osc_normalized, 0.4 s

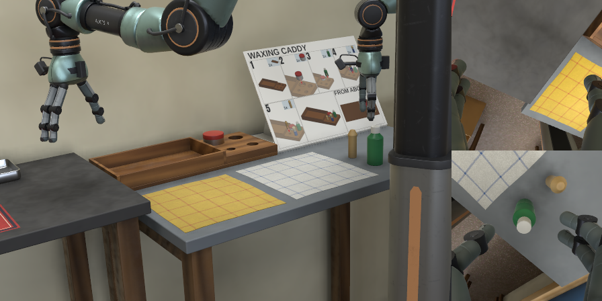R 118 -337 139, 0 0 -100, 40 -92 0, 72, tips 0 -45 145, 12 44 147, -12 44 147. L 544 237 206, 0 0 -100, 0 -100 0, 126, tips 0 75 145, 12 -74 147, -12 -74 147. Base. Camera -374 1144 510, 50 -82 -29, -86 -51 -5

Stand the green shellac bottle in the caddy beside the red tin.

[-0.084, -0.011, -0.057, 0.002, 0.000, -0.017, -0.16, 0.000, 0.000, 0.000, 0.000, 0.000, 0.000, 0.000, 0.000, 0.000, 0.000, 0.000, 0.000, 0.000, 0.000, 0.000, -1.00, 0.000, 0.000, 0.000, 0.000, 0.000, 0.000, 0.000, 0.000, 0.000, 0.000, 0.000, 0.000]
